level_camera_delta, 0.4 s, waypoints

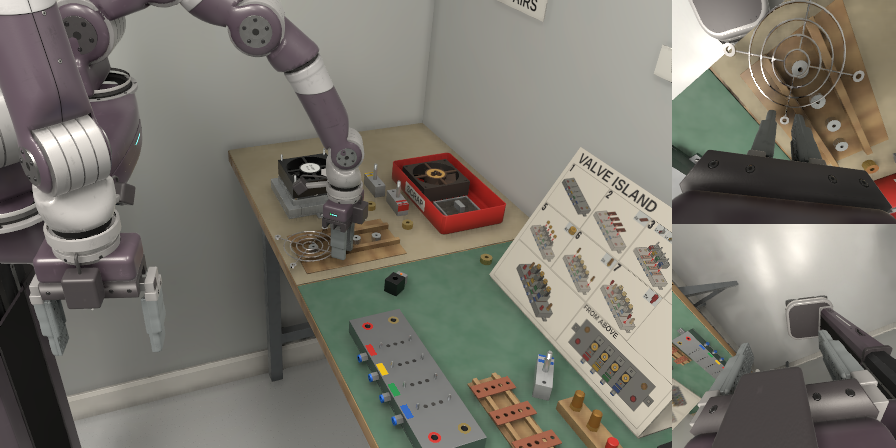R -237 500 531, 0 100 0, -100 0 -7, 94. L 29 765 1080, 0 100 0, 41 0 91, 24. Base. Camera 799, 1 55 84, 100 -2 0

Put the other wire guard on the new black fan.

R500500500500500500500 L500509501500499500500 B500500500
